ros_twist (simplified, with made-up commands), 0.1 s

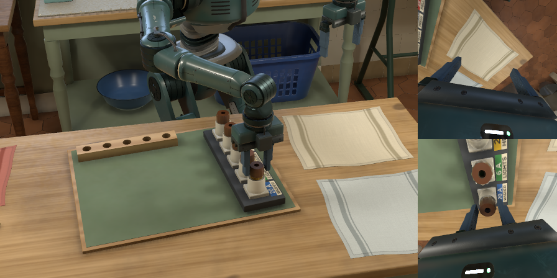R 609 -319 929, 0 0 -100, 25 97 0, 43. L 475 75 1072, 0 0 -100, 0 100 0, 110. Base. Camera 1544 -1116 1849, -67 48 -56, 59 81 -2

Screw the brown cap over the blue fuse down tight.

right_twist: {linear: {x: 0.000, y: 0.000, z: 0.000}, angular: {x: 0.00, y: 0.00, z: 0.00}}
right_gripper: {position: 0.005}
left_twist: {linear: {x: 0.000, y: 0.000, z: 0.000}, angular: {x: 0.00, y: 0.00, z: 0.00}}
left_gripper: {position: 0.110}
cmd_vel: {linear: {x: 0.000, y: 0.000}, angular: {z: 0.00}}
